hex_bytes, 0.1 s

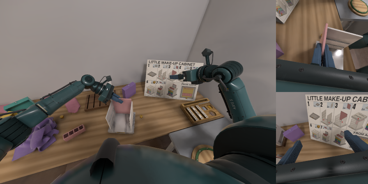R 237 285 430, -28 56 78, 94 1 34, 110. L -104 428 367, 76 65 -6, -5 -3 -100, 6. Base. Head -15 44. Camera 587, 0 69 72, 100 0 0

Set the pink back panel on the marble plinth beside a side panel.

8008008008008008000007F2811815804808806FFB800800800800800
